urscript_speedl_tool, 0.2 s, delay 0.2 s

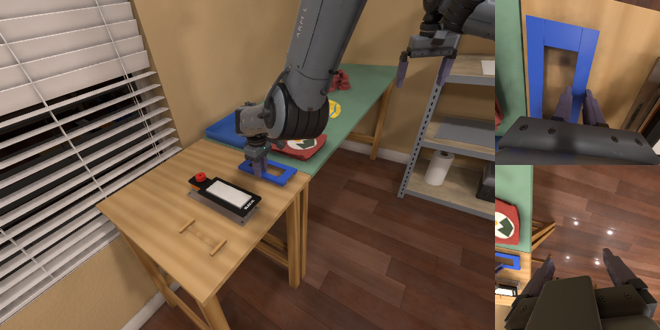R 472 278 711, 0 100 0, 97 0 -24, 94. L -19 542 704, 0 100 0, -63 0 -78, 23. Base. Camera 575, -7 58 81, 99 12 0

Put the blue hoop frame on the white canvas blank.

speedl(in_tool([0.000, 0.000, 0.000, 0.00, 0.00, 0.00]), a=5) # right
rq_move(0) # right
speedl(in_tool([0.000, 0.062, -0.169, 0.00, 0.00, 0.00]), a=5) # left
rq_move(222) # left
set_base([0.000, 0.000, 0.00])
